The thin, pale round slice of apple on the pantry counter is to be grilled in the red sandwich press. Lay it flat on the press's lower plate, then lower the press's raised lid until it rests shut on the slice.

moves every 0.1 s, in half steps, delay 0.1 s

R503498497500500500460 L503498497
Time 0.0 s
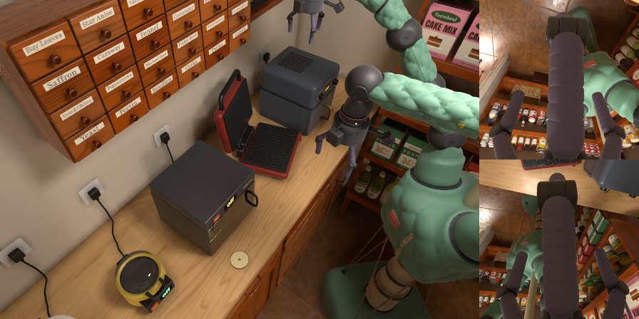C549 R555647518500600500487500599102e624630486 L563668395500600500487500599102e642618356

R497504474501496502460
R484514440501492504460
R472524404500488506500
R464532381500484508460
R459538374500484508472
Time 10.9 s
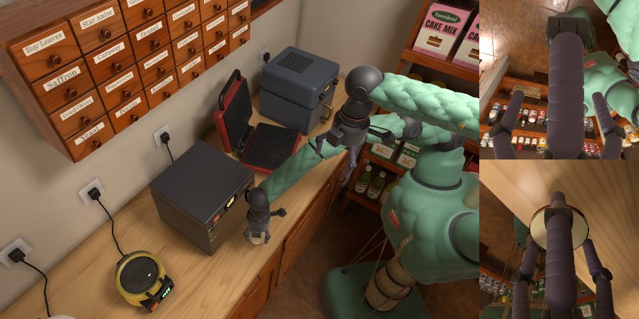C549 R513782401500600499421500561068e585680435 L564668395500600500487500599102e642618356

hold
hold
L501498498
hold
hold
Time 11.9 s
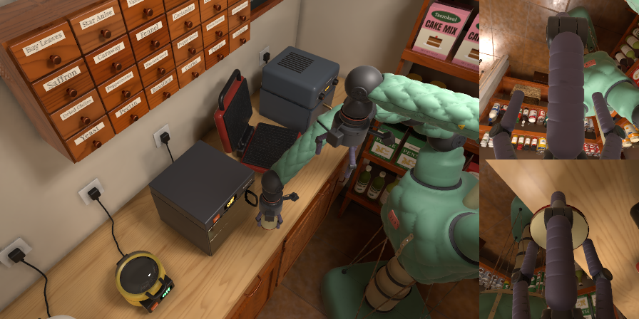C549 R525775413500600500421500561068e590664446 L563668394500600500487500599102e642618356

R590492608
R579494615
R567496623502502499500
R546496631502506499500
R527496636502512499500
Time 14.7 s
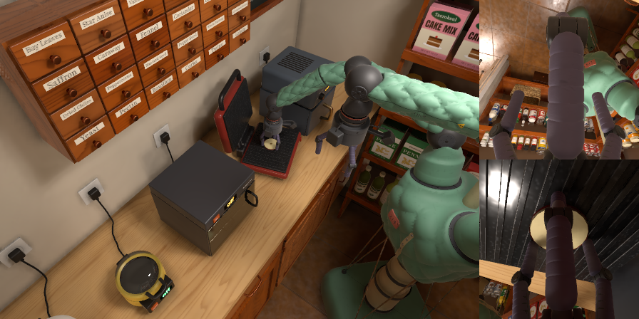C549 R533783519500600500441500581068e602670499 L563668395500600500487500599102e642618356

hold
hold
R501496498500500500515
hold
hold
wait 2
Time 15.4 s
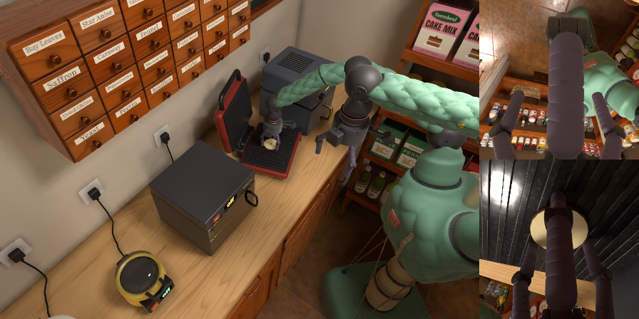C549 R533783518500600500441500581069e602670499 L564668395500600500487500599102e642618356

hold
R504492499
R501468498501502504500
R501440498502504508500
R498414499503508520500
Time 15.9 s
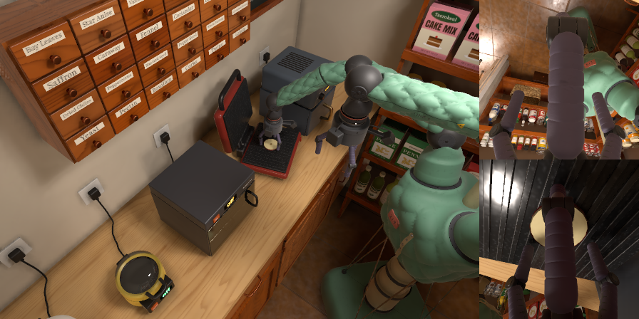C549 R533781518499600501441499581083e602669499 L563668395500600500487500599102e642618356

R494404500506512529500
R490400503508516537500
R488398501509516541500
R484398502509516541500
R480398503509516541476
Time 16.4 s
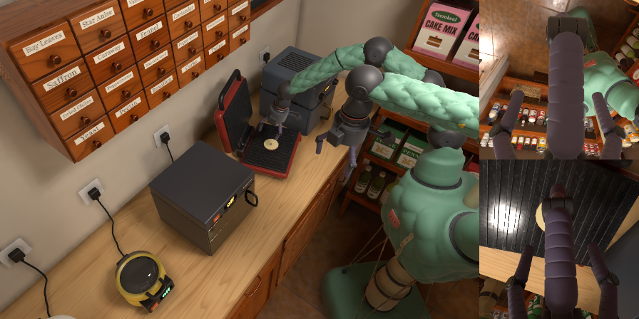C549 R531761519476597507452482586083e613652497 L564668395500600500487500599102e642618356

R476398504509516541500
R474398505509516541500
R472400505509516541500
R469402506509516541500
R463402508509516541500
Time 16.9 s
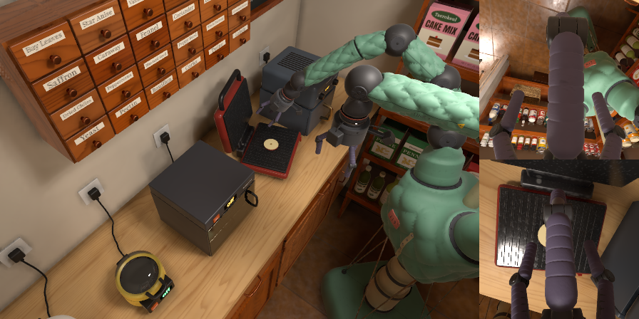C549 R525740521450585518471464589065e625639494 L564668395500600500487500599102e642618356

R459404509509516541500
R456406512509516541500
R452410513509516541500
R444414515509516541500
R438420517510516543500e503570466
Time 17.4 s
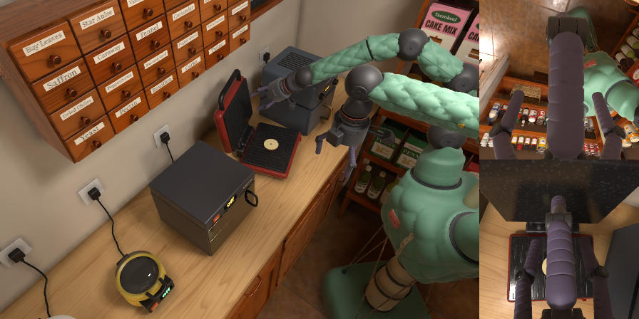C549 R515721523430565530494453588059e633640488 L564668395500600500487500599102e642618356

R433428520509516541500e491588465
R430438523511516541500e478600466
R432450523510514537500
R437464521509512533500
R458478514506508523500
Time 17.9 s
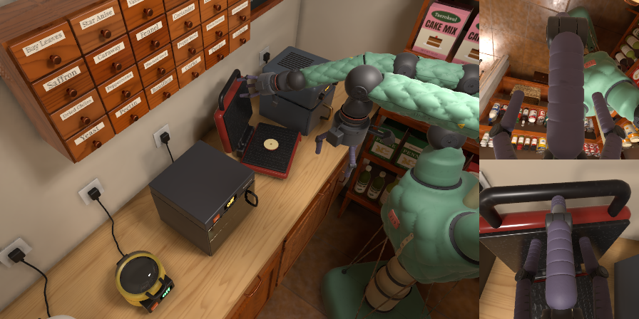C549 R500708528419541542517448584059e631656481 L563668395500600500487500599102e642619356

R481488507504506514500
hold
hold
hold
hold
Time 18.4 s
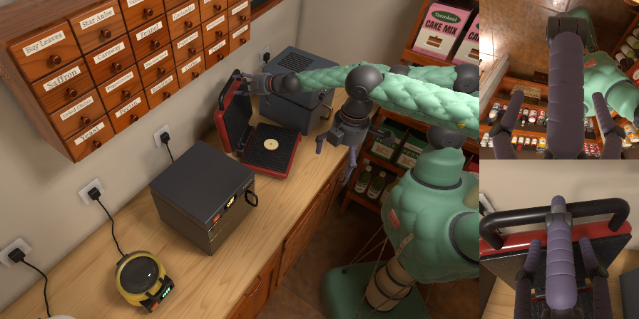C549 R496707530418534546524448582059e628666478 L564668395500600500487500599102e642618356

R476506513
R453512525501498502500
R442518532
R446520529
R462512519
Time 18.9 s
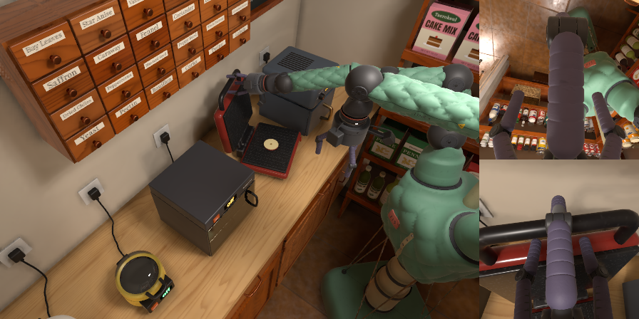C549 R488710534417534545524448582059e622669481 L563668395500600500487500599102e642618356

R478504510500500500467
R491498505
R502496499
R525492491
R551490482
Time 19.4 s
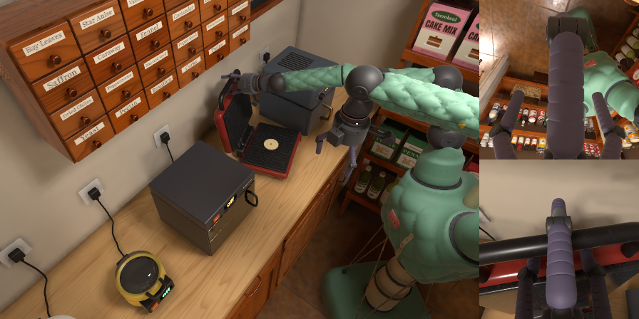C549 R484711536417534545524449582045e616671483 L564668395500600500487500599102e642618356

R579484472499500498500
R600486464500500494500
R617494458499500490500e589440484
R625504456496500486500e594428487
R631516454495500483500e591418492
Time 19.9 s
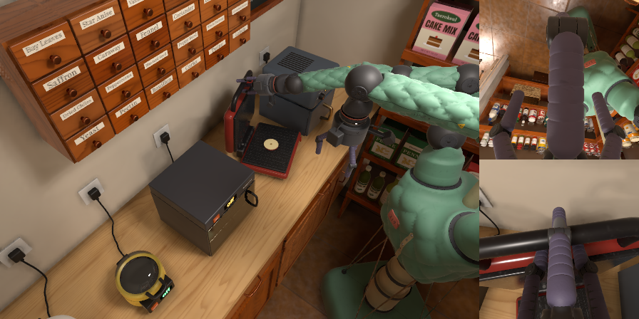C549 R501710530418536545523449583033e631667479 L564668395500600500487500599102e642618356

R632530454494500479510e588414495
R634544453494502479503e583422494
R632556454496502478500e573434495
R627564455496502478500e566448492
R621568459497504480500e556458493
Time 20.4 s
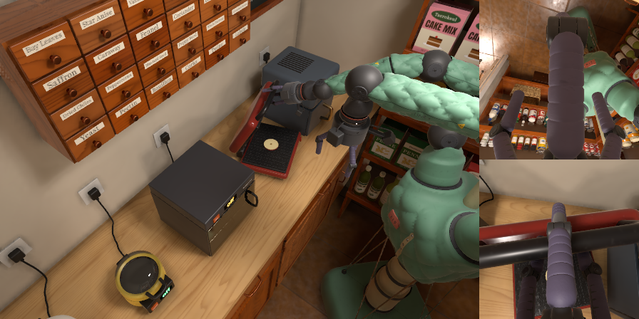C549 R529717521424547544517449585041e651652476 L564668395500600500487500599102e641619356

R615576458495504481500e544468494
R612584461495504481500e532474497
R604592463495502481500e518486499
R597598467497502482500e505494503
R589606469497502482500e488500509
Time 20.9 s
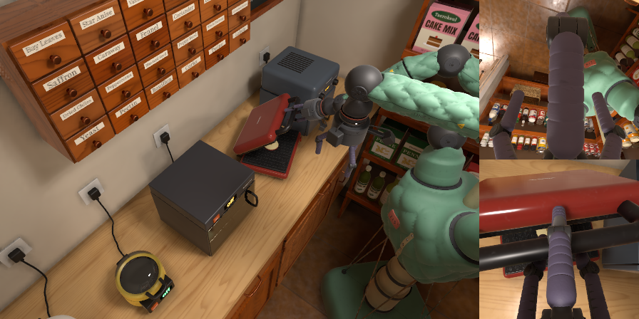C549 R552736513432559543512451586036e661646474 L564668395500600500487500599102e641619356

R579614472497504482500e473510514
R568620475495504483500e456520520
R559622480495502483500e445532525
R547618483495500483500e436534532
R538610486496500485500e434540532
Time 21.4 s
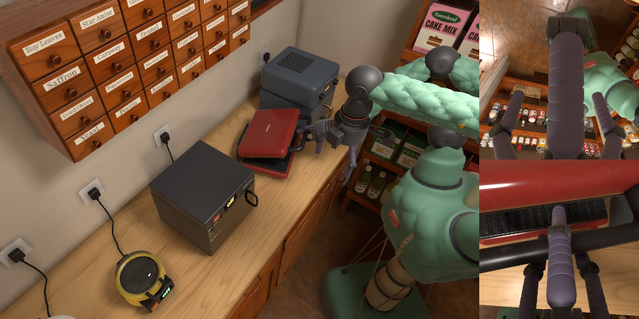C549 R567762508440568542507452587036e656649477 L564668395500600500487500599102e641618356

R526592491497500488500e436540532
R519578493497500490500e447542525
R513558494498500492500e460532519
R509542495498500494500
R507522496
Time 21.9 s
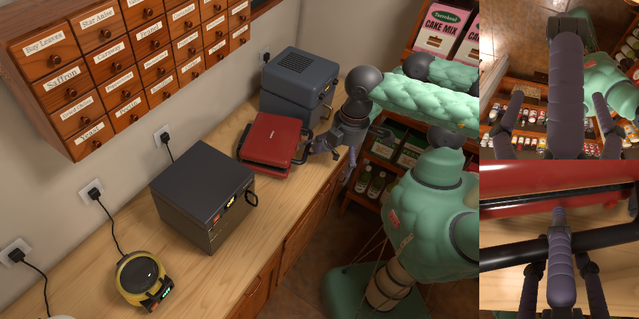C549 R571781506446574540503454589036e644657483 L563668395500600500487500599102e642619356

hold
hold
hold
R503494497500500500517
R507490496
R515476488
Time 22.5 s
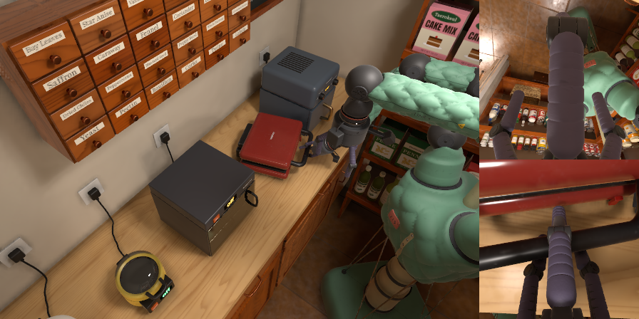C549 R571783506447574540503454589036e642659483 L564668395500600500487500599102e642619356

R526460481
R539440469
R546422465500500500540
R548406464500500500540
R548398464499500498540
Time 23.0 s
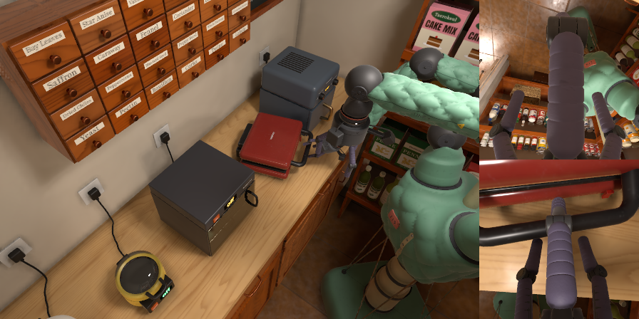C549 R577774502447574541503454589061e649651480 L564668395500600500487500599102e641619356

R540400471499500498526
R531412477
R521440484
hold
hold
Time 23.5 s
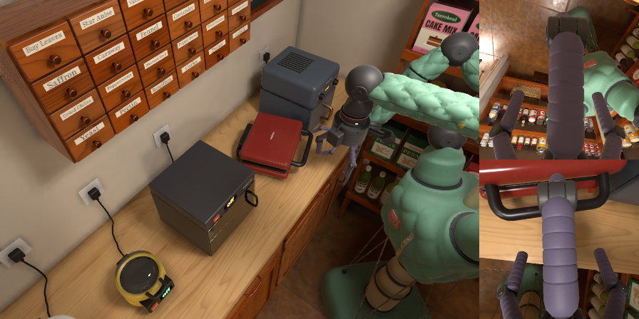C549 R584755496447575540502454589102e664636476 L564668395500600500487500599102e641619356

hold
hold
hold
hold
hold
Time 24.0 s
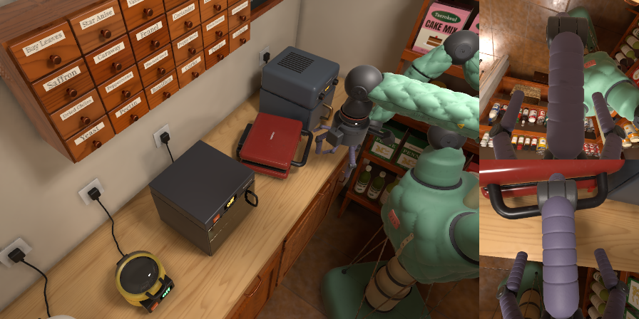C549 R585755496447575540502454589102e665636476 L563668395500600500487500599102e641619356

hold
hold
hold
hold
hold
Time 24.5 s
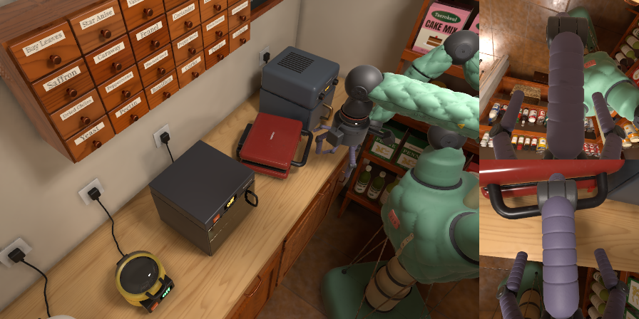C549 R585754496447575540502454589102e665636476 L564668395500600500487500599102e641619356

done
